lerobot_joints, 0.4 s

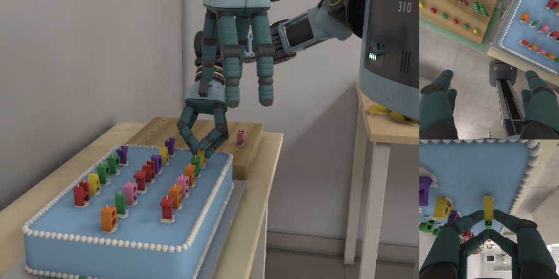R joints 33 62 -43 127 -104 64 75, 426 -126 981, 23 54 -81, -92 40 0, 7, tips 19 -12 130, 19 11 131, -19 5 127, -19 -5 127. L joints 130 50 -109 100 -64 98 -42, 452 225 1185, 0 0 -100, 0 -100 0, 112, tips 19 66 131, 19 -66 131, -19 -66 131, -19 66 131. Torso joints 747. Base. Camera 603 815 1314, -19 -93 -31, -98 20 1
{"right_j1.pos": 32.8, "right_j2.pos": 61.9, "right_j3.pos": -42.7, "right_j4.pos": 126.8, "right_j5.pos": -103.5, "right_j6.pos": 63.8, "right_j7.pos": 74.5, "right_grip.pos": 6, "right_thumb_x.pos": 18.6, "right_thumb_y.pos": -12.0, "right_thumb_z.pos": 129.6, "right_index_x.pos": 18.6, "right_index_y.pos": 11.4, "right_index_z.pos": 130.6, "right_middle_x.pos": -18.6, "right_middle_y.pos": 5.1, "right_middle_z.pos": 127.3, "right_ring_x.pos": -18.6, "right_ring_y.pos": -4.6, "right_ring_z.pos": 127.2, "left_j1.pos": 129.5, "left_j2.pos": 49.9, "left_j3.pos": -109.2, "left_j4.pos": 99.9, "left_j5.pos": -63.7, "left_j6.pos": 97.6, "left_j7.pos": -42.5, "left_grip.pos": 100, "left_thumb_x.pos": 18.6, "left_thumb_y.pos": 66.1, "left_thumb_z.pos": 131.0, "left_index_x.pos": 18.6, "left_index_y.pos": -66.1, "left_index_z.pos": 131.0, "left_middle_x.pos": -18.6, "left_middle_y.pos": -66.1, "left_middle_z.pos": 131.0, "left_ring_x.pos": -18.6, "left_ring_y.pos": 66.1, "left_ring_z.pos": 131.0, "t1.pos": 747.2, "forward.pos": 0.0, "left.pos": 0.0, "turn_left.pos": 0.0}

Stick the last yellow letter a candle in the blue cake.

{"right_j1.pos": 32.6, "right_j2.pos": 61.7, "right_j3.pos": -42.9, "right_j4.pos": 126.6, "right_j5.pos": -103.9, "right_j6.pos": 63.5, "right_j7.pos": 74.5, "right_grip.pos": 12, "right_thumb_x.pos": 18.5, "right_thumb_y.pos": -16.1, "right_thumb_z.pos": 129.9, "right_index_x.pos": 18.6, "right_index_y.pos": 15.3, "right_index_z.pos": 130.6, "right_middle_x.pos": -18.6, "right_middle_y.pos": 9.4, "right_middle_z.pos": 127.5, "right_ring_x.pos": -18.6, "right_ring_y.pos": -8.8, "right_ring_z.pos": 127.5, "left_j1.pos": 129.5, "left_j2.pos": 49.8, "left_j3.pos": -109.2, "left_j4.pos": 99.8, "left_j5.pos": -63.7, "left_j6.pos": 97.6, "left_j7.pos": -42.5, "left_grip.pos": 100, "left_thumb_x.pos": 18.6, "left_thumb_y.pos": 66.1, "left_thumb_z.pos": 131.0, "left_index_x.pos": 18.6, "left_index_y.pos": -66.1, "left_index_z.pos": 131.0, "left_middle_x.pos": -18.6, "left_middle_y.pos": -66.1, "left_middle_z.pos": 131.0, "left_ring_x.pos": -18.6, "left_ring_y.pos": 66.1, "left_ring_z.pos": 131.0, "t1.pos": 747.0, "forward.pos": -0.1, "left.pos": -0.1, "turn_left.pos": 0.0}
